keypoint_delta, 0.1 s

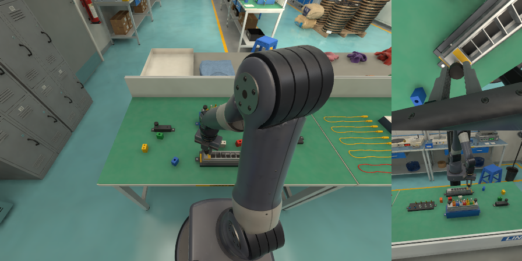R 54 621 367, 0 100 0, 91 0 -42, 23. Base. Head 0 52. Camera 713, 0 78 62, 100 0 0

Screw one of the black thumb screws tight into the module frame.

R500500500518500510483500491 B500500500
